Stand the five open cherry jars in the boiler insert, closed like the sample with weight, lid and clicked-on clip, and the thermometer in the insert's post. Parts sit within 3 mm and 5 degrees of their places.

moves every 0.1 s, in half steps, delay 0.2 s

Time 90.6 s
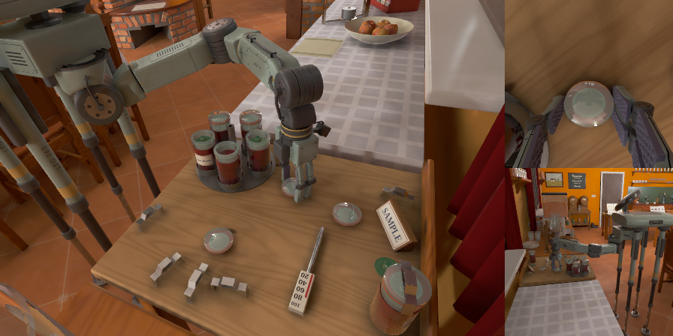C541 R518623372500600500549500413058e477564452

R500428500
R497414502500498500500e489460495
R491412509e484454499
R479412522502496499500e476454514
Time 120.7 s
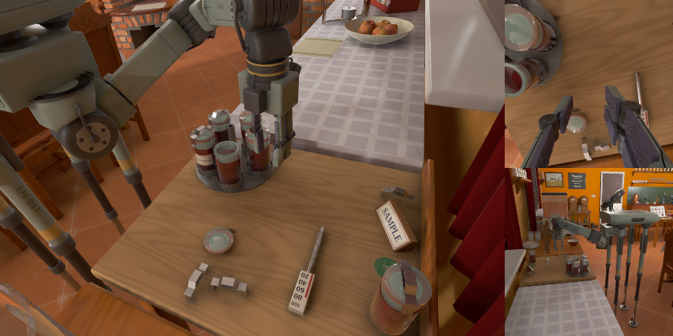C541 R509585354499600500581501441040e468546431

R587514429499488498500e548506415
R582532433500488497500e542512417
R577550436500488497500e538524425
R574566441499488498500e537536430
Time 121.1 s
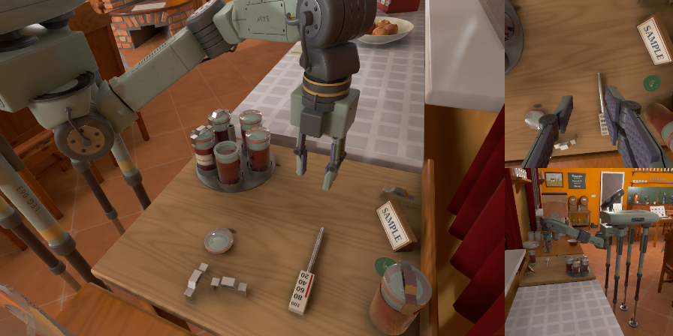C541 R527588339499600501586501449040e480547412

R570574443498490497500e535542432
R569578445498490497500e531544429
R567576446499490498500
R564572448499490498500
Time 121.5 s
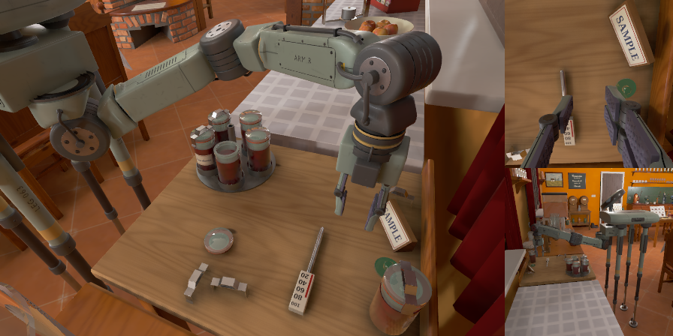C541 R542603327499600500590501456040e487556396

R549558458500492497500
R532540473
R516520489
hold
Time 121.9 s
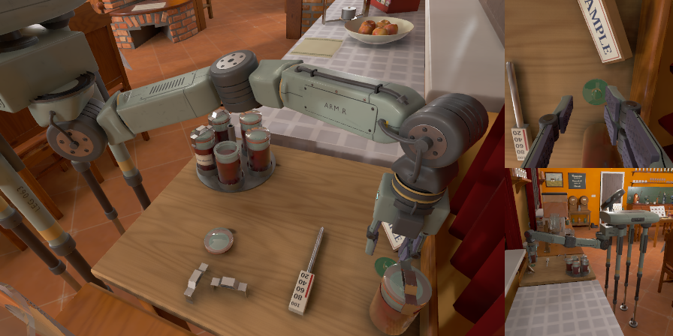C541 R553615318499600501592501461040e490564382

R502502499499498498500
hold
R500500500
R501502502500500500486
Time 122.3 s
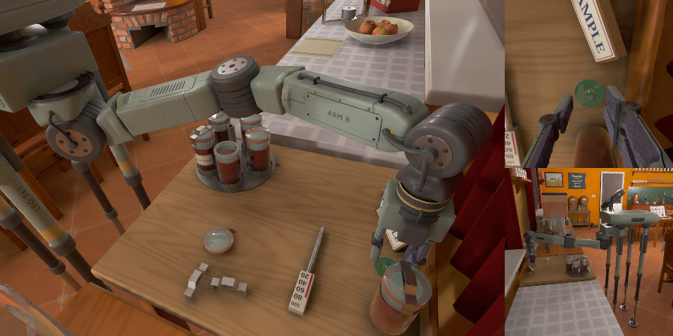C541 R554616317500600500592500461040e491565381

R501508502
R502516499
R502518499
R500516500
R500512500
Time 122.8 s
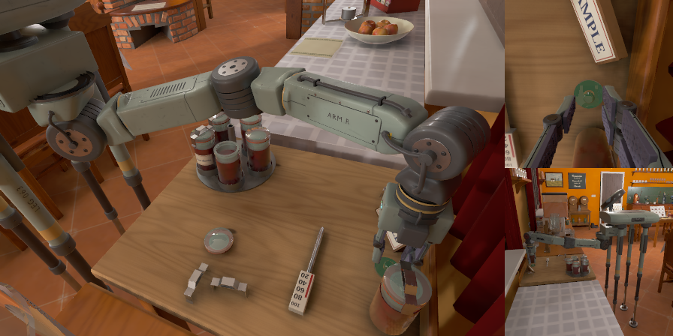C541 R554618317500600500592500461030e491566381

R500508500
hold
hold
R500500500500500500483
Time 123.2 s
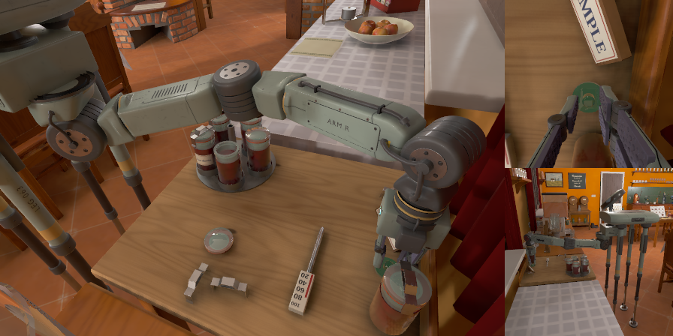C541 R554621317500600500592500461026e491567382

hold
hold
hold
hold
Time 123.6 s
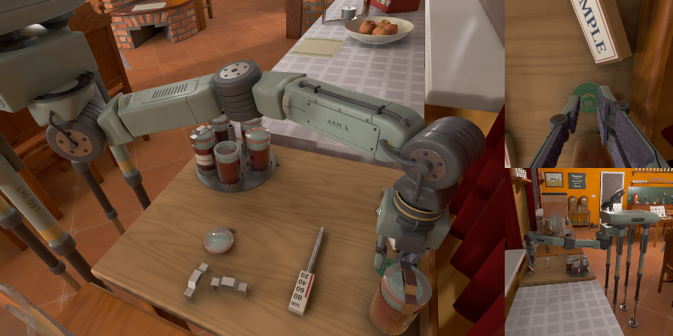C541 R554621317500600500592500461019e491567382

hold
R500498500
R498486501e497486500
R496470505500502500500e495478503
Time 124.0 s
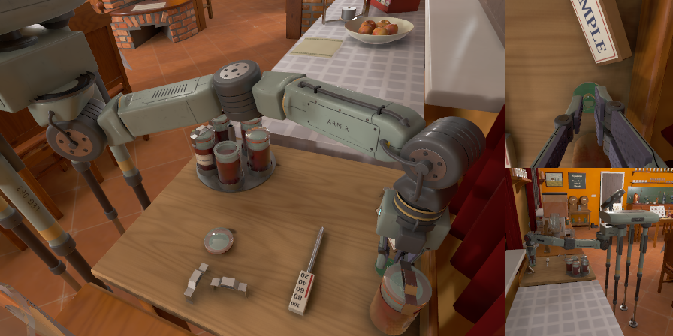C541 R554621317500600500592500461015e491567382

R483446517500504500500e491468526
R465428530500508500500e489458547
R449418543498510501500e484452568
R441422551500512503500e478454574
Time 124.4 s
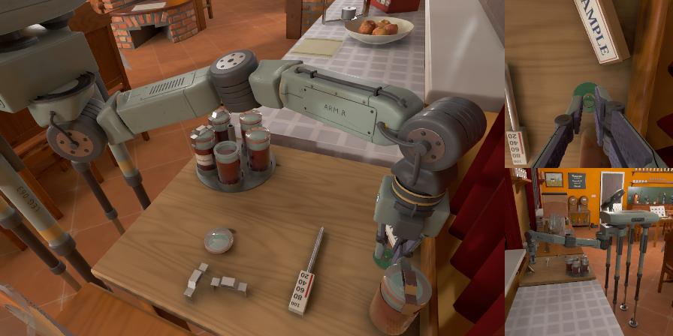C541 R551613320501600500591500460015e490563384

R435428558501514502500
R431434558501514502500
R427448563500514503500e466470580
R422466569500516503500e460474586
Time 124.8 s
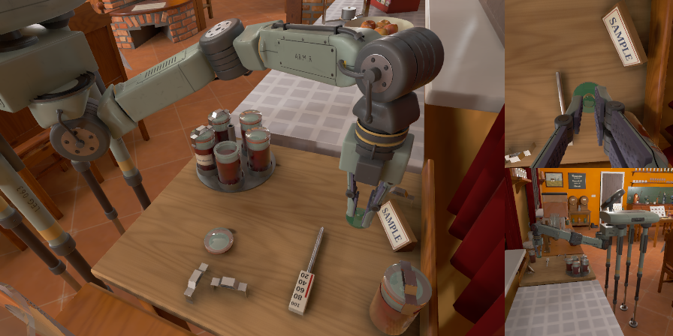C541 R537595332501600500587499450015e484551404

R420484571501516502500e458488590
R416494571501518502500e455498590
R416500571501518504500e452504588
R415500574501518504500e446506584
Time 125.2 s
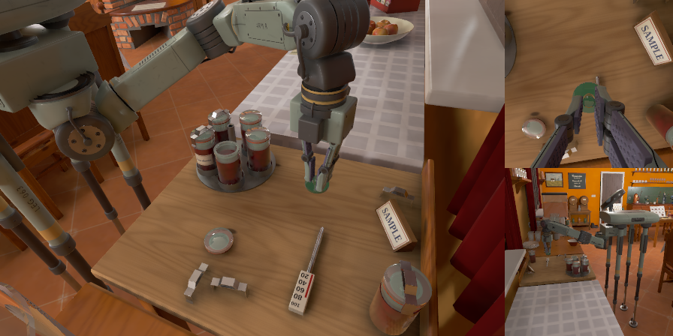C541 R522590345502600500581499442015e477548419

R415500574500518503500e443510582
R414500572501516502500e440516578
R414500572501516502500e437520574
R417500573500518503500e433522569
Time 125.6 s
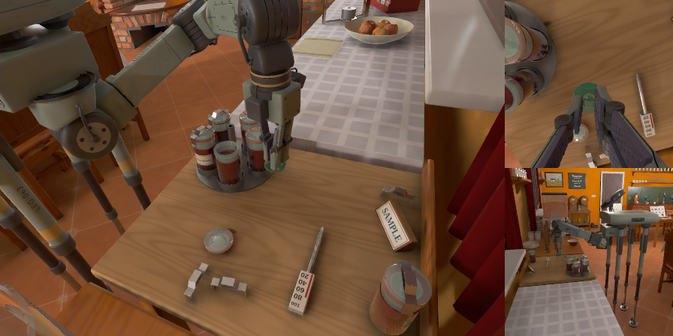C541 R501590363501600500572499430015e462550442

R422500569501518504500e433524564
R425500564501516502500e425512557
R444500546501510502500e430492539
R463500531500506503500e448490524
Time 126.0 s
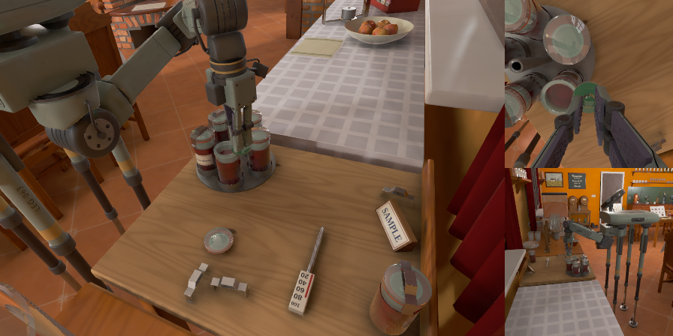C541 R484590377501600500563499422015e446554456

R483500514500504503500
hold
hold
hold
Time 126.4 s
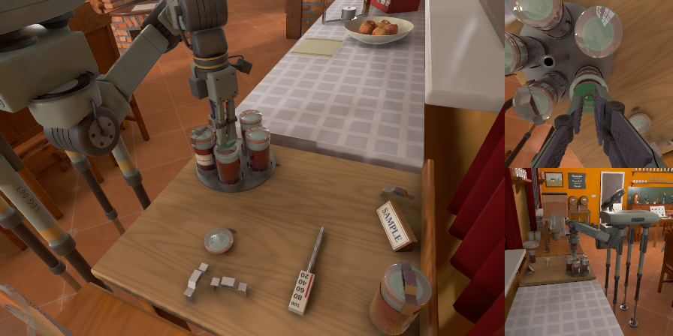C541 R479590381500600500560500420015e440553459

R500512500
R500522500
R499524498
R499520498
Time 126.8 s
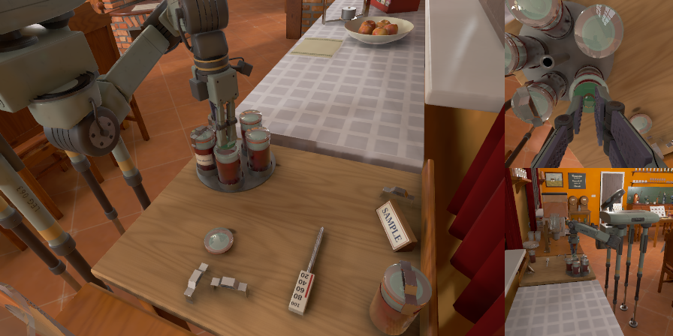C541 R479592381500600500560500420015e440554460

R500516500
R500510500
R500506500
R500504500502500499510
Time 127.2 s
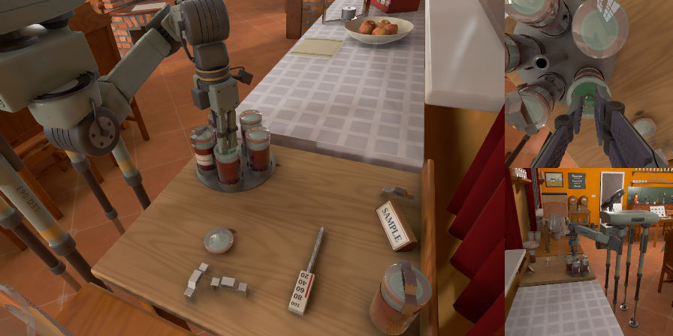C541 R479596381500600500560500420015e440556460

R500502500500500500506e497496500
R500500500500500500500e496494501
hold
R500498500
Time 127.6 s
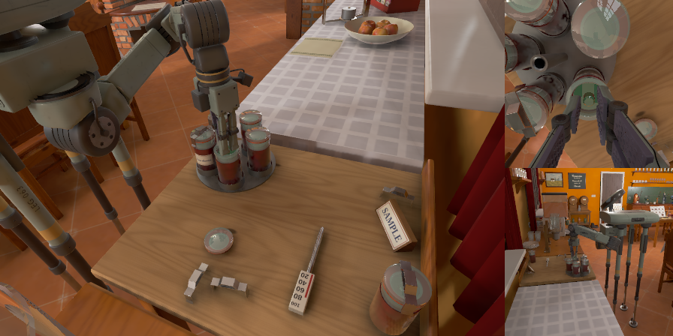C541 R479597381500600500560500420021e440556460

R500488500
R499476496500500500540
R498462477500504500540
R496458456500508500540e529464468
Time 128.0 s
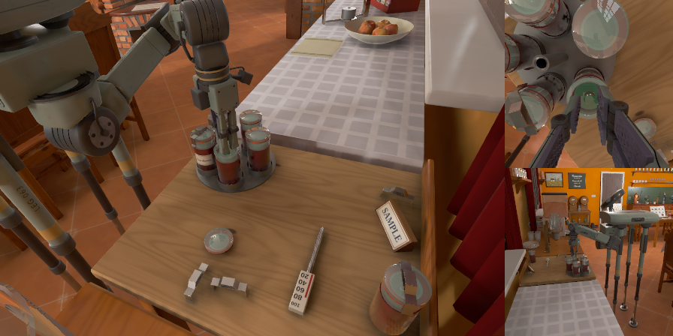C541 R479594381500600500560500420022e440554460

R495484430500512500540e545464456
R492518413500514500540e561474448
R491548406500516500500e569488445
R491564414500514500500e570504446
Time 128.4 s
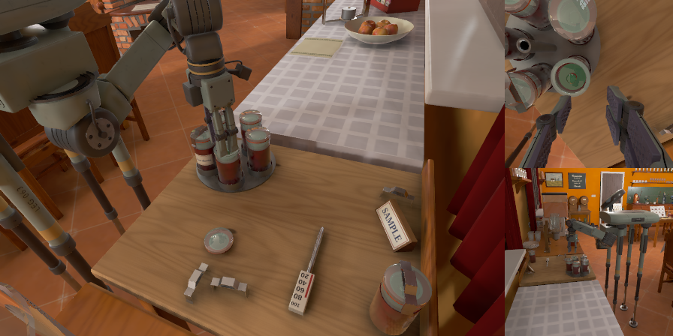C541 R478591367500600500554500416053e450548451

R493572417498514501500e585536443
R493574417498514501500e584544439
R491576418497514500500e571532433
R493568427499512498500
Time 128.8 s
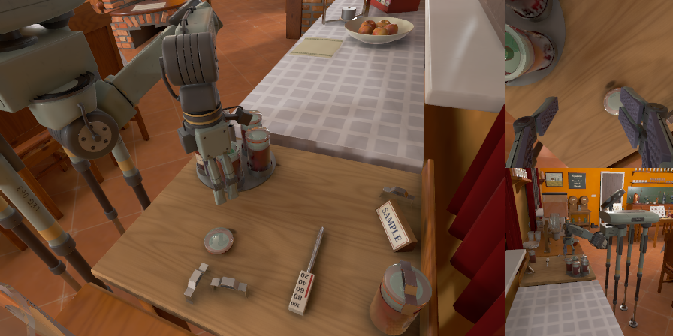C541 R476605349499600501544501410076e467552438

R494554443499510498500
R498538462497506500500
R497520482
hold
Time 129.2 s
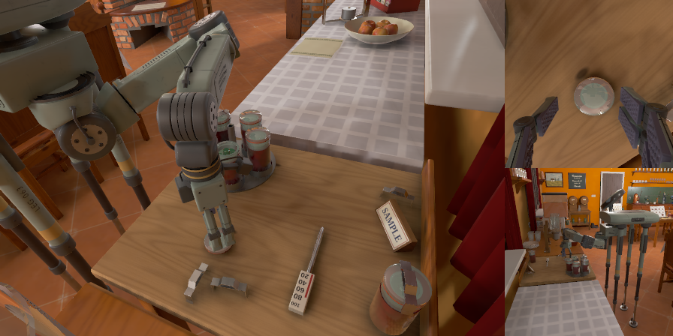C541 R475617336500600501538501407076e476556426

hold
R501500502
hold
hold
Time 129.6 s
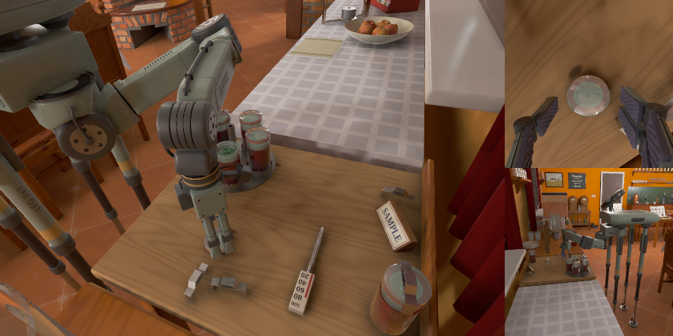C541 R475618336500600500538500407076e477556426

R501510502
R501520502
R501522502
R500518500e500500500
R500514500e500500497
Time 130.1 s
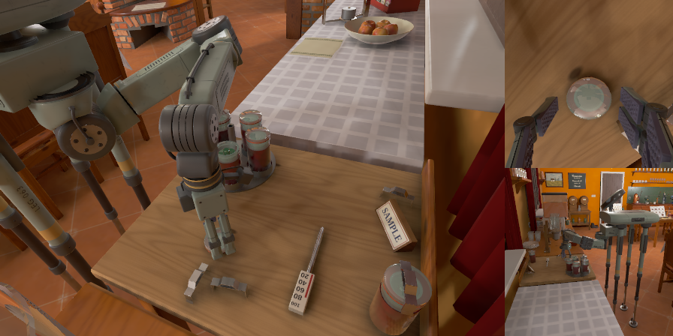C541 R475621336500600500538500407076e477558427

R500508500e500500500
R500504500
hold
R500500500500500500478
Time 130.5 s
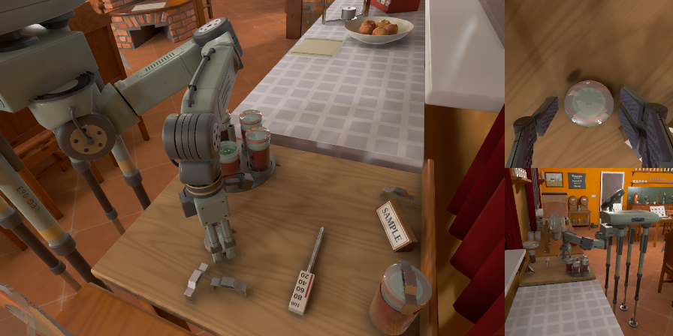C541 R475623336500600500538500407076e477558426

hold
hold
hold
hold
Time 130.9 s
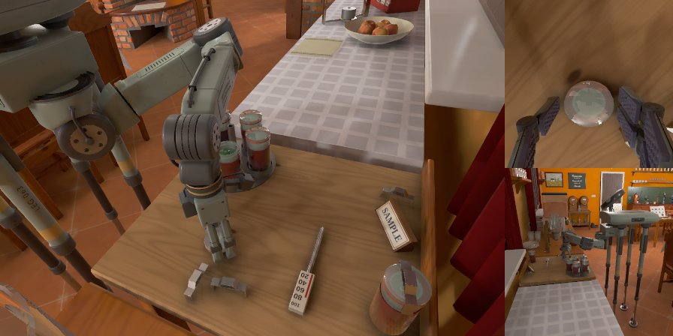C541 R475623336500600500538500407065e477558426

hold
R500498500
R500488500
R501474504
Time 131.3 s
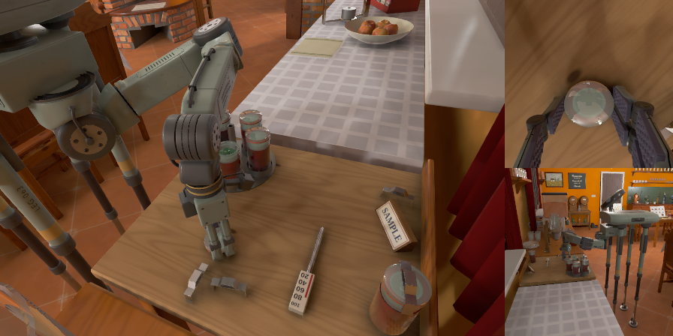C541 R475623336500600500538500407058e477558426

R502450520
R504430541
R505422560e455480554
R507424573e445480558
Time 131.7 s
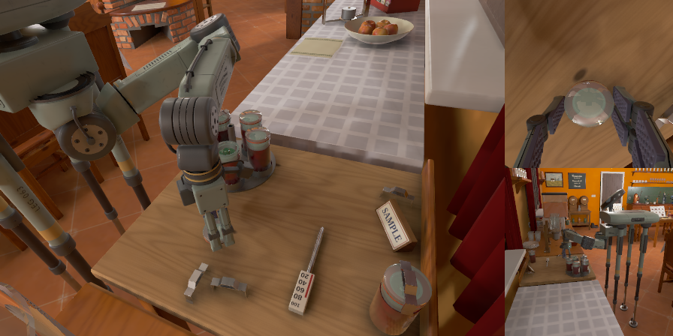C541 R476613340500600499538499407058e473556431

R508428577e444488559
R507430580e444496556
R508440585e445504553
R508448592503500500500e441512556
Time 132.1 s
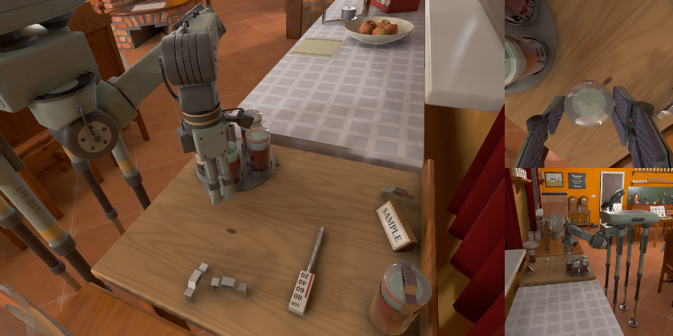C541 R477597356500600499538499407058e461553444

R508472592e429502555
R509492589e422500552
R507506566e442504539
R504508541e459496521
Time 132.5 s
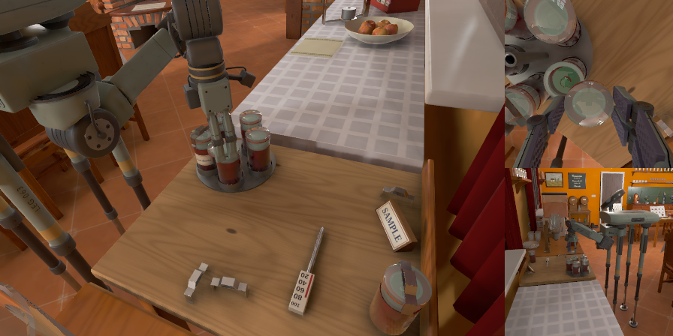C541 R479590376500600500538500407058e446555456

R503506518e477490509
hold
hold
hold
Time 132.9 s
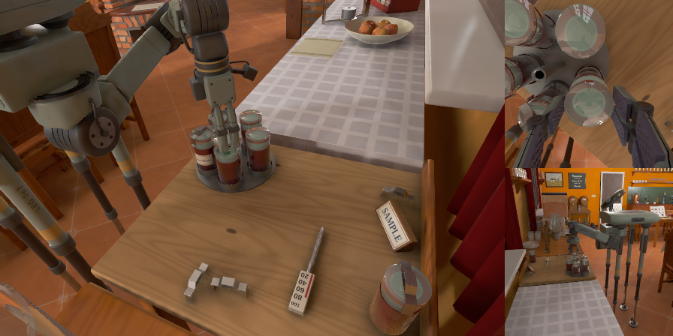C541 R479592381500600500538500407058e440554459

R500510500
R500520500
R500522500
R500518500
R500514500
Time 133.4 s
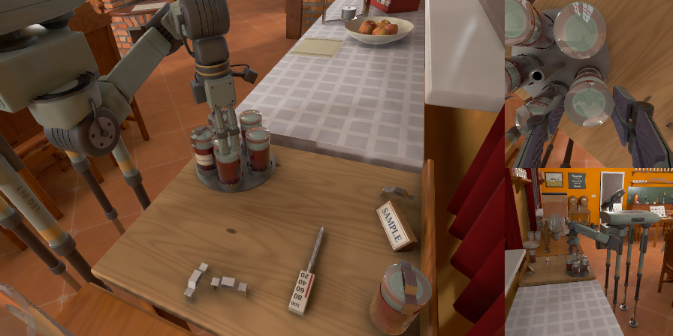C541 R479594381500600500538500407058e441556460

R500510500
R500506500
R500504500500500500510
hold
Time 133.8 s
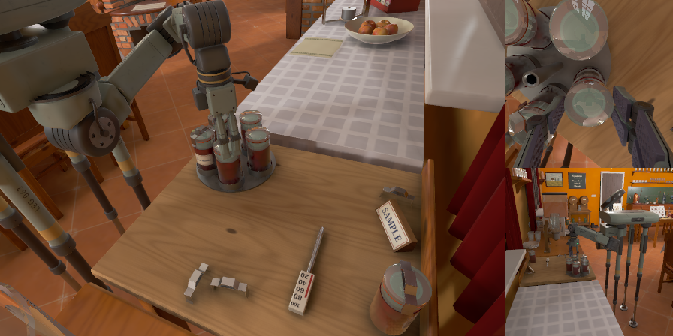C541 R479597381500600500538500407058e441557460

hold
hold
R500498500
R500490500
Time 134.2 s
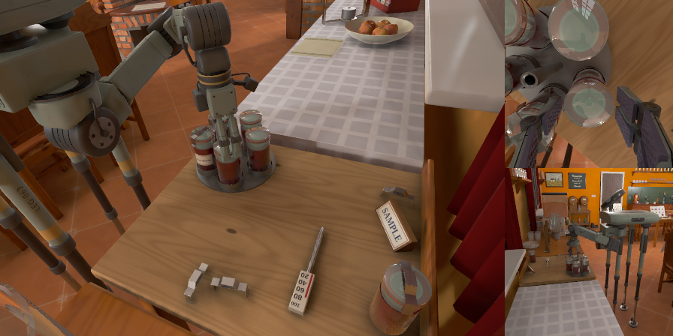C541 R479598381500600500538500407068e441558460

R500478500e496486498
R500466497e498478494
R500460490500502500468e505476489
R501472467500508500500e524478478
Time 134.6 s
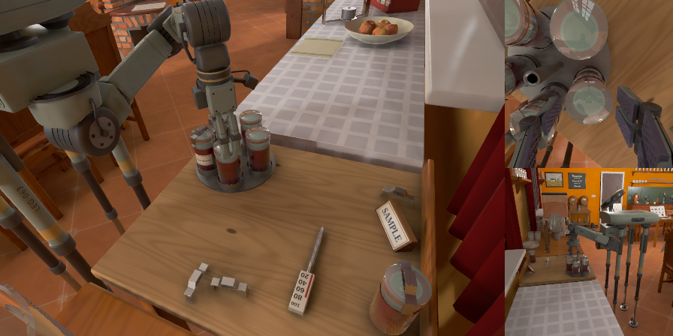C541 R479595381500600500538500407069e441556460

R503486444500514500500e542476466
R503498420500520500500e560476450
R505500406500524500500e571476438
R504500397500526500500e575474426
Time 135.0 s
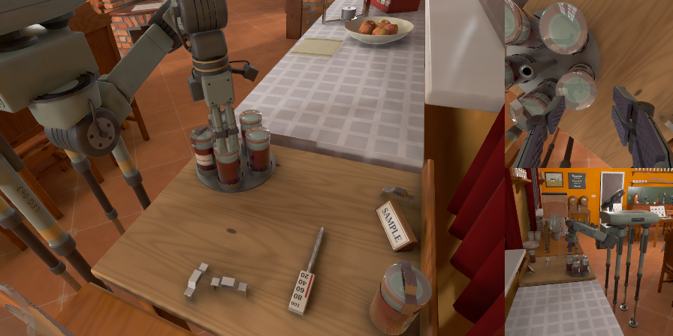C541 R480589373500600500531500405051e449550452

R504500397500524500500e571478423
R504502394497526500500e566482417
R505508396497526500500e573506412
R504522402499524498500e577532412
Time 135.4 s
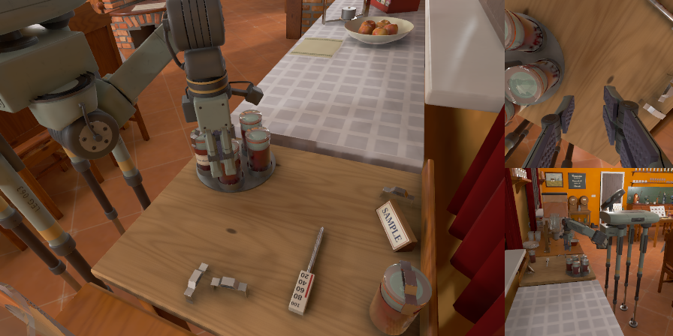C541 R481589351500600501513501401036e465544435

R504540404499524498500e568534413
R504554414500522500500e549524424
R503562420498520501500e541524430
R504568422497520500500e537528430
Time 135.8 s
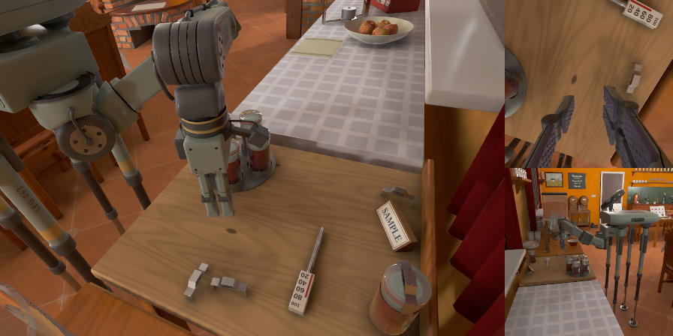C541 R482594332500600501496501400036e477549420

R503566427497518500500e531530437
R501552443499514498500
R502534464499508498500
R503516483
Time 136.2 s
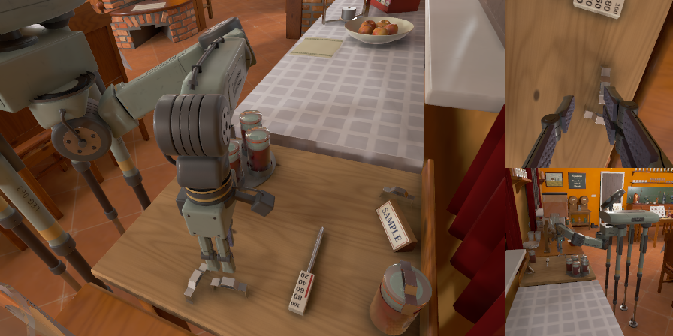C541 R482609313499600501480501402036e486555402

R501506494497502500500
hold
hold
R500510503500500500490
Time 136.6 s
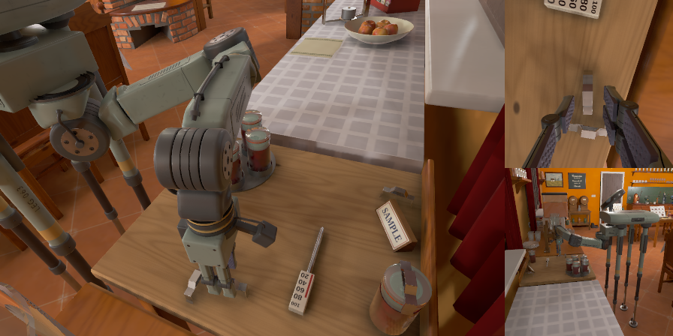C541 R482612310500600500477500403036e487557400

R498520501
R500522500
R500518500500502500500
R500514500
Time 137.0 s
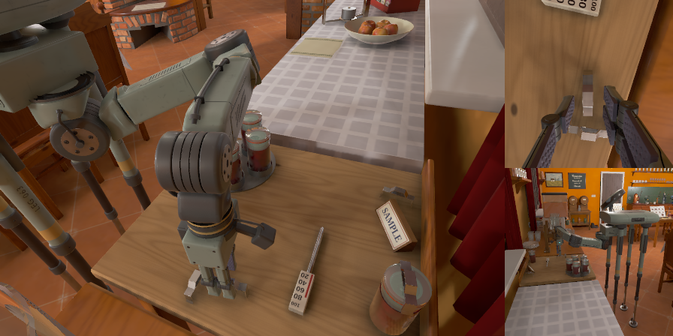C541 R482615310500600500477500403036e487559400

R500510500
hold
hold
R500500500500500500474
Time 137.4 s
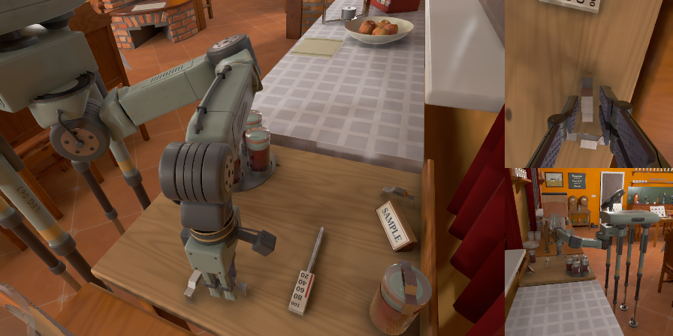C541 R482618310500600500476500403026e488560400

Re498494501
hold
hold
hold
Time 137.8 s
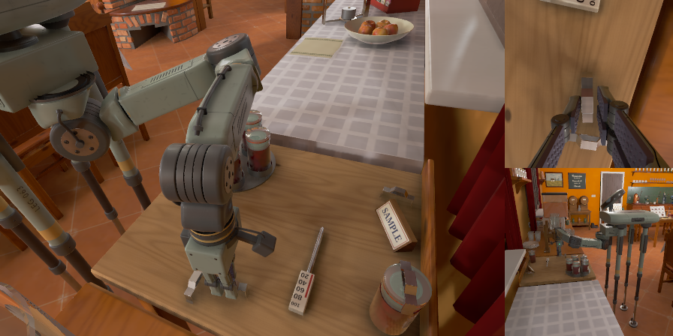C541 R482618310500600500476500403014e488559400

hold
hold
hold
R500498500
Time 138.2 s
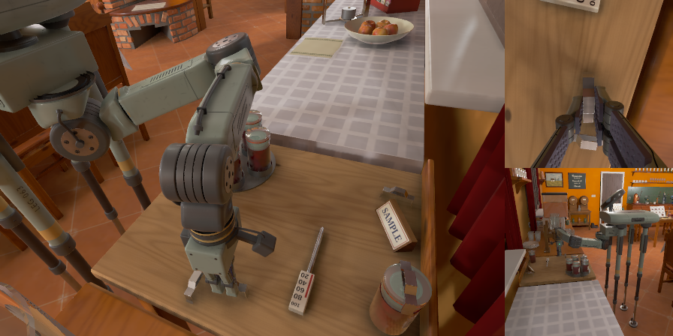C541 R482618310500600500476500403013e488559400

R500488500
R500472503500498500500
R500450517500496500500
R500432532500492500500e482466530
